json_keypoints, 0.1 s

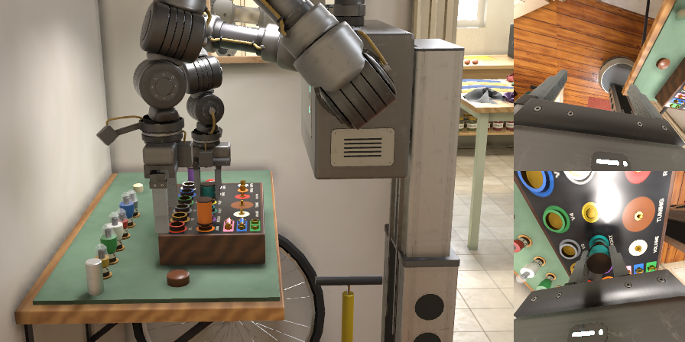R 357 -157 132, 0 0 -100, -100 0 0, 35. L 388 358 273, 0 0 -100, 0 -100 0, 110. Base. Camera 247 1381 644, 0 -96 -29, -100 1 -2
{"right": {"points": [356.5, -157.3, 252.0, 384.0, -156.8, 132.1, 329.4, -156.7, 131.9]}, "left": {"points": [387.8, 358.3, 393.3, 387.8, 293.3, 273.3, 387.8, 423.3, 273.3]}, "base": [0.0, 0.0, 0.000]}

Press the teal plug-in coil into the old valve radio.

{"right": {"points": [356.7, -157.3, 244.8, 379.2, -156.8, 124.9, 334.6, -156.8, 124.8]}, "left": {"points": [387.8, 358.1, 393.3, 387.8, 293.1, 273.3, 387.8, 423.1, 273.3]}, "base": [-0.1, 0.0, -0.001]}
